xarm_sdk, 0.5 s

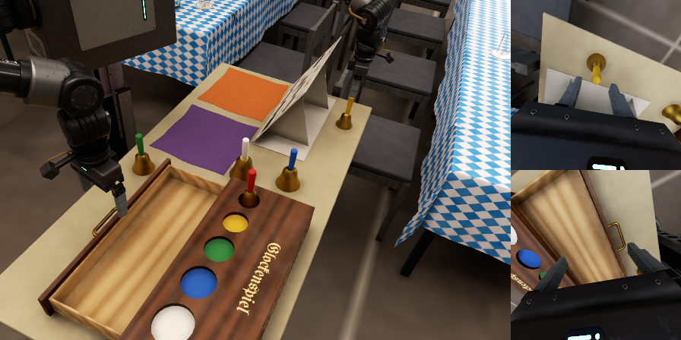R 433 -249 227, 0 0 -100, -98 -18 0, 110. L 461 684 157, 0 0 -100, 50 -86 0, 51. Base. Camera 1059 -464 922, -48 54 -69, 69 72 8
right.set_servo_cartesian([433.0, -248.6, 227.1, 179.9, 0.0, -79.9])
right.set_gripper_position(850)
left.set_servo_cartesian([460.5, 683.9, 157.1, 180.0, 0.1, 30.1])
left.set_gripper_position(390)
base.move(0.0, 0.0, 0.0)

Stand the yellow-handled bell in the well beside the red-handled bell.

right.set_servo_cartesian([433.3, -248.4, 227.2, 179.9, -0.1, -79.9])
left.set_servo_cartesian([461.2, 683.3, 105.3, 180.0, 0.2, 30.1])
left.set_gripper_position(81)
base.move(-0.1, 0.0, 0.0)
